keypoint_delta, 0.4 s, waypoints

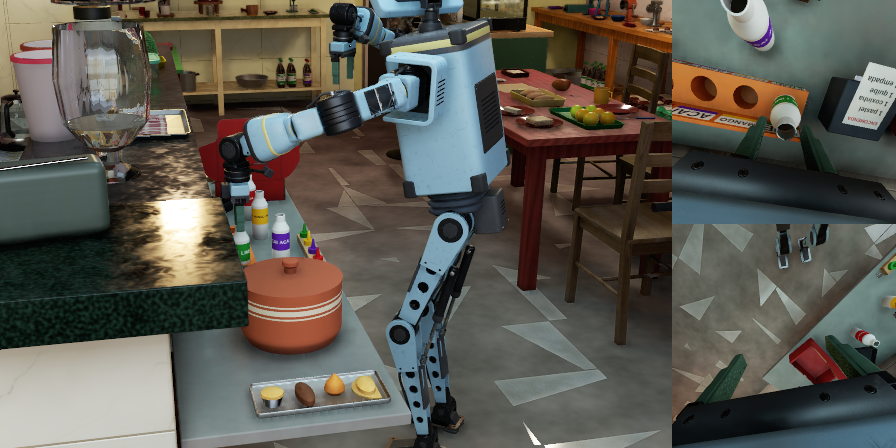R 24 497 2902, 0 100 0, -39 -1 -92, 110. L -256 762 2184, 0 100 -1, 20 -1 -98, 47. Base. Camera 917, 0 33 94, 100 0 0

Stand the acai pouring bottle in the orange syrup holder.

R500499499500500502501501502 L502485502 B500500500
